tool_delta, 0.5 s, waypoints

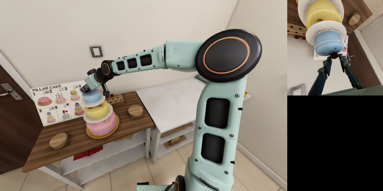R -339 304 478, -76 56 34, -42 -1 -91, 30. Base. Camera 649, 0 60 80, 100 0 0

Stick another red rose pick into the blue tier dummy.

R500500496500500500507 B500500500
